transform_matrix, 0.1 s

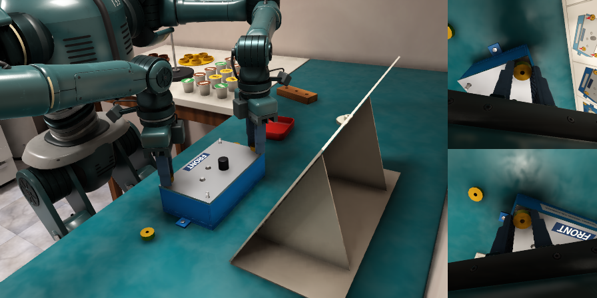R 349 -97 87, -1 0 -100, -54 84 1, 25. L 448 95 86, 0 0 -100, 83 -56 0, 25. Base. Camera 806 -548 487, -50 72 -49, 84 54 -7
right matrix: -0.839 -0.544 -0.011 0.349 -0.544 0.839 0.003 -0.097 0.008 0.009 -1.000 0.087; gripper: 0.025
left matrix: 0.562 0.827 -0.001 0.448 0.827 -0.562 0.000 0.095 -0.001 -0.001 -1.000 0.086; gripper: 0.025
base: 0.000 0.000 0.000

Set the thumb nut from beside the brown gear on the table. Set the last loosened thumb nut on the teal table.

right matrix: -0.501 -0.865 -0.016 0.349 -0.866 0.501 0.005 -0.097 0.003 0.017 -1.000 0.088; gripper: 0.019
left matrix: 0.125 0.992 -0.001 0.448 0.992 -0.125 -0.001 0.095 -0.001 -0.001 -1.000 0.086; gripper: 0.019
